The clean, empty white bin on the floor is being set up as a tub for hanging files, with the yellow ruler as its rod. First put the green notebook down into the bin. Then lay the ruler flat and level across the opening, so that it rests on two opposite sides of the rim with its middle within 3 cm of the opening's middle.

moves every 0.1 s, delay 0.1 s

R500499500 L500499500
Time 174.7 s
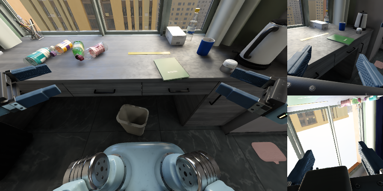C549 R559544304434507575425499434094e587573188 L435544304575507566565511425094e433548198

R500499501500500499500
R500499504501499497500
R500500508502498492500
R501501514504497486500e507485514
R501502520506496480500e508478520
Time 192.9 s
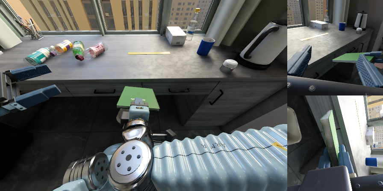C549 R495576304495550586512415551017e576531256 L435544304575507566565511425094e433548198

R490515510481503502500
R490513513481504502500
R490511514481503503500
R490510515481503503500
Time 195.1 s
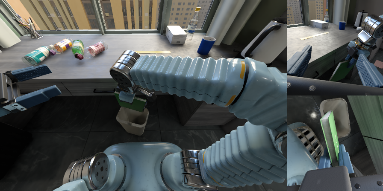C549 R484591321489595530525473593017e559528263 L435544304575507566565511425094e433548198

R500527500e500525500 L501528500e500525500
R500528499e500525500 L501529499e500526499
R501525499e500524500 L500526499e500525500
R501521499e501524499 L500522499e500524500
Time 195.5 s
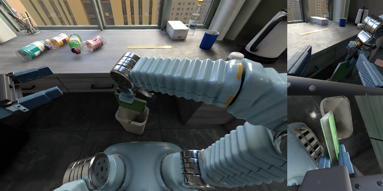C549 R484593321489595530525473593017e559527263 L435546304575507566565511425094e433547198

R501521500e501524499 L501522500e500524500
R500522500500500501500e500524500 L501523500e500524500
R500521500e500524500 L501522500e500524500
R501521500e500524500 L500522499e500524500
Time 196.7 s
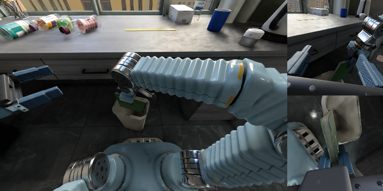C549 R484593321489595530525474593017e559528263 L435546304575507566565511425094e433548198

R500513500e501521500 L501513500e500520501
R501506500e500513500 L501507500e500513501
hold
hold
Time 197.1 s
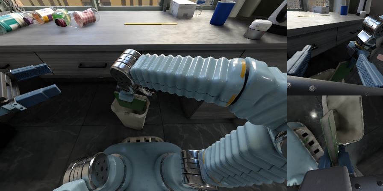C549 R484591321489595530525474593017e559528263 L435544304575507566565511425094e433548198

hold
hold
R500502508
R499506518500500500500
R498515528
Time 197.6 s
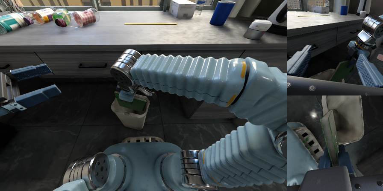C549 R484592322489595530525474593017e558528264 L435544304575507566565511425094e433548198

R498523531499500500500
R498535526
R497542518499500500500
R497548512499500501500
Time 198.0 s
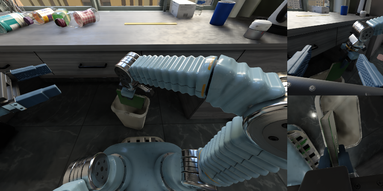C549 R482602333489595528525475594017e550528269 L435544304575507566565511425094e433548198

R498548510
R499549512498500502500
R499548513498500502500
R500547516498500502500
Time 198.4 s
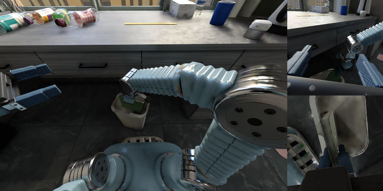C549 R481621337487596526525477594017e542530276 L435544304575507566565511425094e433548198

R501547517499500502500
R501545520500500502500
R501546521499500502500
R500545521497500500500
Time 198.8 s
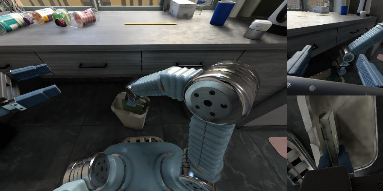C549 R481639344485596525526479594017e534535286 L435544304575507566565511425094e433548198

R500546521495500498500
R499545521494500495500
R499544520493500494500e472533537
R496545517492500493500
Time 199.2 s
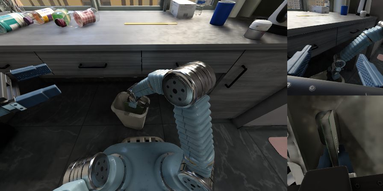C549 R481657352489598518525485596017e524545300 L435544304575507566565511425094e433548198

R494544513492500493500
R491543507493500493500
R490540504494500493500
R490532501496500494500
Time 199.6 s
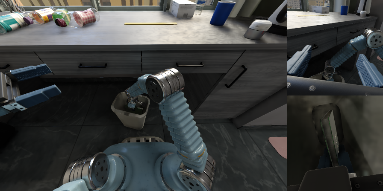C549 R478674357499600508524493597017e514560311 L435544304575507566565511425094e433548198

R492524501496500495500
R494516501497500497500 L501498499
R496510501498501498500
R498504500
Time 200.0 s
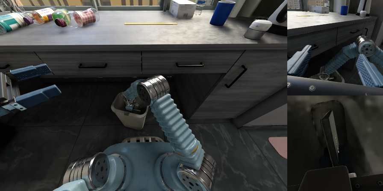C549 R475684357505600503524496597017e508568314 L435544304575507566565511425094e433548198

hold
R500498500
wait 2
R500498500
R500500500
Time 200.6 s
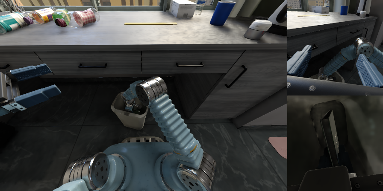C549 R475685357505600502524496597017e508568314 L435544304575507566565511425094e433548198

R500503500
R500504500
R500504499
R500497500
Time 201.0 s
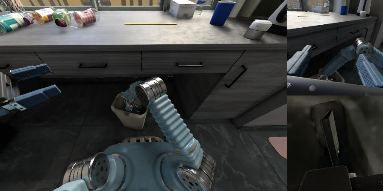C549 R475686358505600502524496597017e508569315 L435544304575507566565511425094e433548198

R501497499
hold
hold
hold
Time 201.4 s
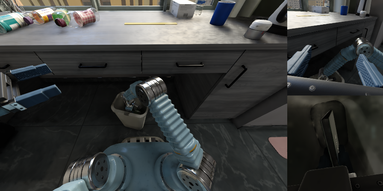C549 R475686357505600502524496597017e508569314 L435544304575507566565511425094e433548198

hold
R500499500500500500528
hold
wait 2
R501496499
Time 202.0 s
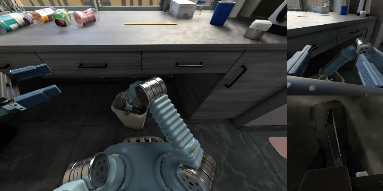C549 R475686357505600502524496597045e508569315 L435544304575507566565511425094e433548198

R504486499502499502500
R507474499504499504500
R511459499506500507500
R512449497507500508500
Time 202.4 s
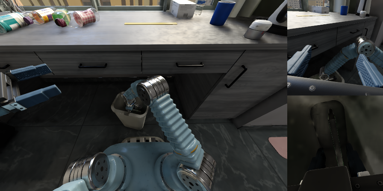C549 R476680357502600505524494597045e512562312 L435544304575507566565511425094e433548198

R512443492508500509500
R509443487509499509500
R506444481510500509500
R503446478509500508500
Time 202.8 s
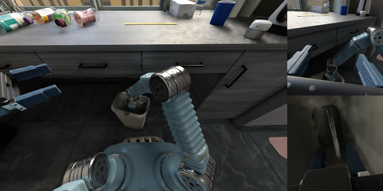C549 R480660354490598516525487596045e525545300 L435544304575507566565511425094e433548198

R501446476507500505500
R501445475505500502500
R501445475
R501446476501500498500
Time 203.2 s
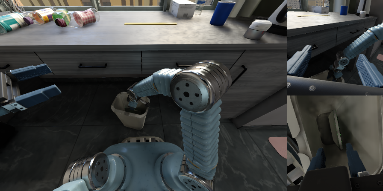C549 R481641345484596525526480594045e536534284 L435544304575507566565511425094e433548198

R500445478501500497500
R500444480501501497505
R502442484502502499500
R504441488503504502513
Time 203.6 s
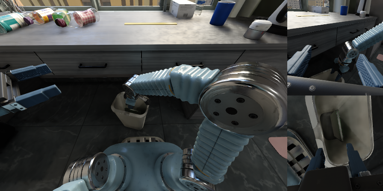C549 R481618336487595527526477594050e546530274 L435544304575507566565511425094e433548198

R505439491503506505500
R506437494504508508514
R507436496504509511500
R508437498505510512510
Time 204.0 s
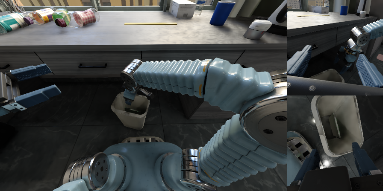C549 R483598334482593532535475590077e558528267 L435544304575507566565511425094e433548198

R507443498504509511500
R506451498504508509505
R504463498503505506500
R503473499502504504500
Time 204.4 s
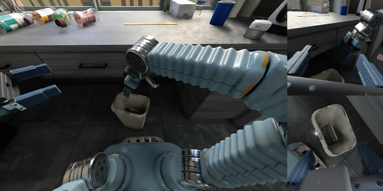C549 R486578333473588539548477585092e567529263 L435544304575507566565511425094e433548198

R502485500501502502500
hold
hold
hold
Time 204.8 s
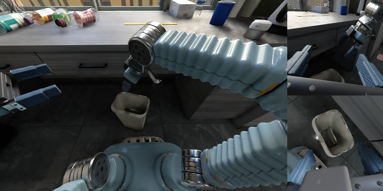C549 R486573333472587541550477583092e568529263 L435544304575507566565511425094e433548198

hold
R501495500e500496499 L501495500e500497500
R501490500e500491498 L501489500e500491500
R500483499e500483499 L500482499e500484500
R500477499e500478500 L500477499e500478500
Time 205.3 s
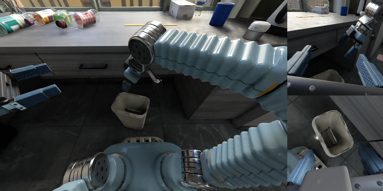C549 R486573333472587541550477583092e568529263 L435544304575507566565511425094e433548198

R500471500e500475500 L500471499e500475500
R501467500e499475500 L501468500e500474501
R500470499e499476500 L501470500e500475501
R501473499e500476500 L501473500e500476501
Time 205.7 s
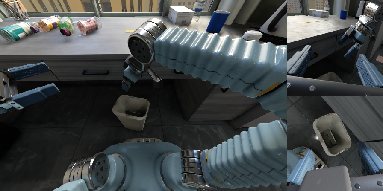C549 R486571333472587541550477583092e568529263 L435542304575507566565511425094e433548198

R501475500e500476500 L501475500e500476500
R501476500e500476500 L501476499e500476500
R500476500e500476500 L501475499e500476500
R500475500e500476500 L500475499e500476500
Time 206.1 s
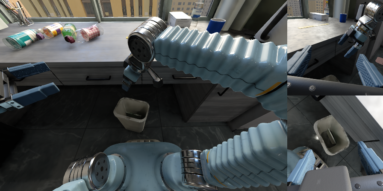C549 R486572333472587541550477583092e568529263 L435542304575507566565511425094e433548198

R500474500e500476500 L500474500e500476500
R501476500e500476500 L500476500e500476500
R501475499e500476500 L501475500e500476500
R501476499e500476500 L501476500e500476500
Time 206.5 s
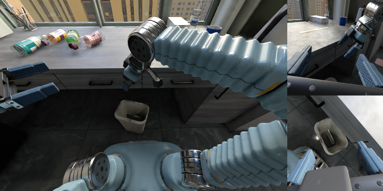C549 R486572333472587541550477583092e568529263 L435542304575507566565511425094e433548198

R500474500e500476500 L501474499e500476500
R500475500e500476500 L501474499e500476500
R500475500e500476500 L500475499e500476500
R501478499e501476500 L501478500e500476500
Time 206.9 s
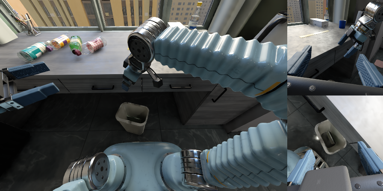C549 R486572333472587541550477583092e568529263 L435542304575507566565511425094e433548198

R501482500e501477500 L500482500e499477499
R501488500e501484499 L501488500e499485499
hold
hold
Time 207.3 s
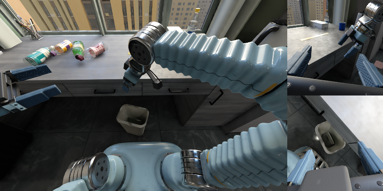C549 R486574333472587541550477583092e568529263 L435544304575507566565511425094e433548198

hold
hold
hold
R501499502499501501500
R502499509497503502500
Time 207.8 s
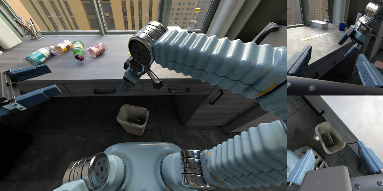C549 R486573333472587541551477583092e568529263 L435544304575507566565511425094e433548198

R503498520494505503500
R505498534491508504500
R508497547489511507500
R512497560489513509500
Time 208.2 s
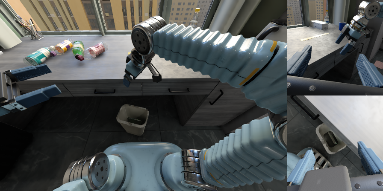C549 R488573344471589534559489580092e560529267 L435544304575507566565511425094e433548198

R517495572490513512500e463505535
R522495583493513514500e461510543
R527494590497512514500e463516550
R532494593502510513500e471522557
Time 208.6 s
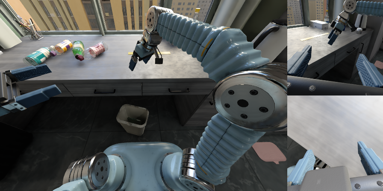C549 R494572373462588530572507569092e546532282 L435544304575507566565511425094e433548198

R536496593506508512500e477529560
R536499586510504510500e485534559
R534502577513501507500e491538556
R529505567514498504500e497539551
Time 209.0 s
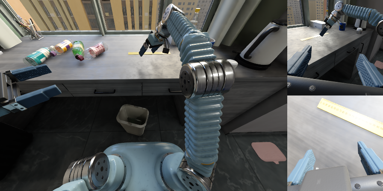C549 R506572405454579540575511566092e539544305 L435544304575507566565511425094e433548198

R524508555513496502500e502538544
R517510543511495501500e505534536
R512510532509495500500e506528528
R507508521507495500500e504520519
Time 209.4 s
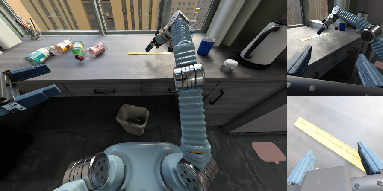C549 R513576423450573547570503571092e540558320 L435544304575507566565511425094e433548197

R504505511e502511510
R502501504
hold
hold
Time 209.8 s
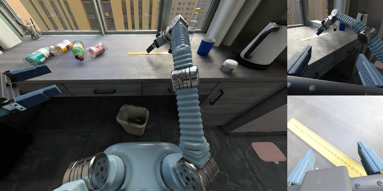C549 R514578426449571548568500573092e541561322 L435544304575507566565511425094e433548198

R500498499
hold
hold
hold
R500498498
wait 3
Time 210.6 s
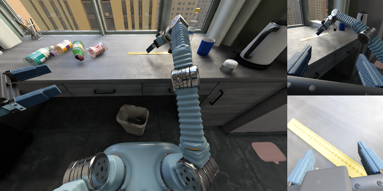C549 R514578426449571548568500573092e541560322 L435544304575507566565511425094e433548198

R501501499
R501504498
R501507498
R501509496
R501509492501498500500
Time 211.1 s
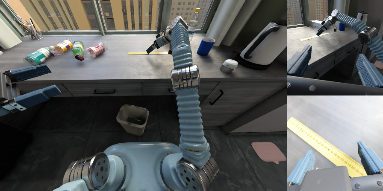C549 R514580426448571548568500573092e539559320 L435544304575507566565511425094e433548198

R502507487500497500492
R504503480500495499500
R505501474499494499492
R506501469499492498500
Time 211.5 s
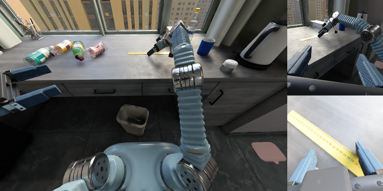C549 R514582421446571546565500576077e539552314 L435544304575507566565511425094e433548198

R506501468498490498492
R504501467498489497500
R503501468498488497494
R501501469497488496500e501491488
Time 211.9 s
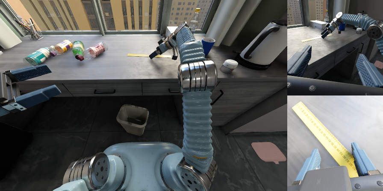C549 R516582410442571541557500582061e541545306 L435544304575507566565511425094e433548198

R499501474497489497500e499495492
R498501479498491497500
R499501484498493497500
R500501490
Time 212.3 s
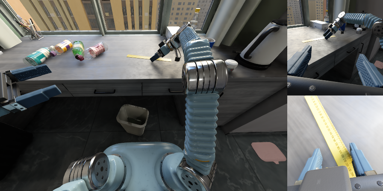C549 R515582402440573533547499588060e541543303 L435544304575507566565511425094e433548198

R500501494499498499497
hold
hold
hold
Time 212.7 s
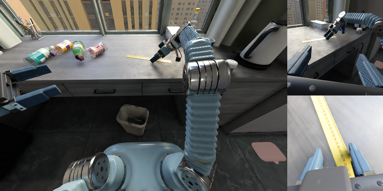C549 R515582400440574531545500589056e542543303 L435544304575507566565511425094e433548198

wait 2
R501499501500495499500
R501498502500490499500
R501498504500486499497
R501498504500486500500
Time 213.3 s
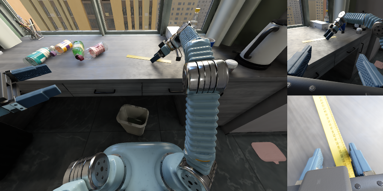C549 R515582400438574526538500592056e543546307 L435544304575507566565511425094e433548198

R500499504500488500500
R501500503500490500500
hold
hold
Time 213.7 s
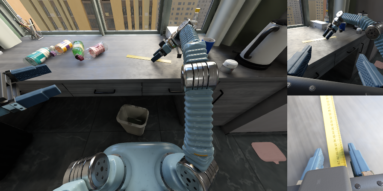C549 R515582402435574516524500597054e545552315 L435544304575507566565511425094e433548198

hold
R501500500501500500460
R501500500501500500460
R501500500500500500460
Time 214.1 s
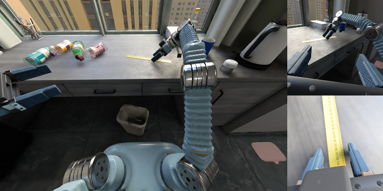C549 R515582402435574516523499597033e545551315 L435544304575507566565511425094e433548198

R501500500500500500467
hold
R500500500
hold
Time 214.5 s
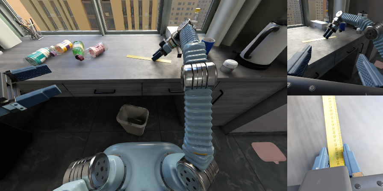C549 R515582402435574516523500597033e545552315 L435544304575507566565511425094e433548198

hold
R500493497
R497486492
R490477479501500500500
R482474467502500500500
